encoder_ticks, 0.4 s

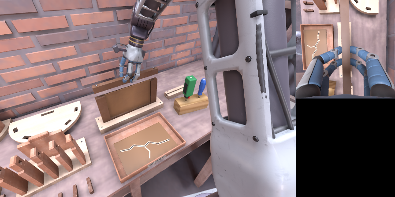R joints -8 27 93 22 64 -21, 821 158 246, -10 33 -94, 95 31 1, 13, tips 18 -14 146, 18 16 147, -18 16 146, -18 -14 146. Torso joints 422. Base. Head -12 41. Camera 288 173 581, 74 -16 -66, -21 -98 0
1962,2359,3111,2298,2778,1805,13,18,-14,146,18,16,147,-18,16,146,-18,-14,146,422,0,0,2048,1912,2517

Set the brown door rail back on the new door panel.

1962,2366,3125,2297,2765,1801,0,18,13,132,18,-23,123,-18,-21,124,-18,23,123,422,0,0,2048,1914,2517
